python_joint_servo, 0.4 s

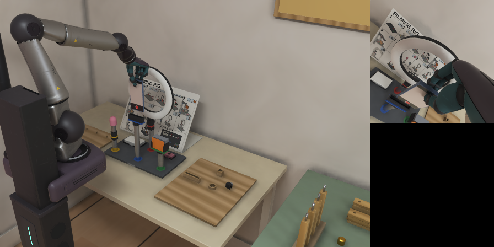R joints 65 -15 58 116 29 37 -26, 465 40 1148, 2 -1 -100, 100 9 2, 3, tips 15 36 124, 24 54 125, 6 54 126, -10 42 56, -22 42 51. Torso joints 703. Base. Camera -679 -1016 1781, 72 50 -47, 58 -81 2
arm.servo_j([1.126, -0.265, 1.013, 2.022, 0.512, 0.638, -0.460])
arm.gripper.move(0.003)
arm.move_thumb(0.015, 0.036, 0.124)
arm.move_index(0.024, 0.054, 0.125)
arm.move_middle(0.006, 0.054, 0.126)
arm.move_ring(-0.010, 0.042, 0.056)
arm.move_little(-0.022, 0.042, 0.051)
torso.move(0.703)
base.move(0.000, 0.000, 0.000)

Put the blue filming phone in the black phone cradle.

arm.servo_j([1.077, -0.230, 1.031, 2.058, 0.447, 0.566, -0.384])
arm.gripper.move(0.000)
arm.move_thumb(0.016, 0.048, 0.120)
arm.move_index(0.023, 0.049, 0.123)
arm.move_middle(0.006, 0.047, 0.122)
arm.move_ring(-0.011, 0.043, 0.056)
arm.move_little(-0.022, 0.042, 0.050)
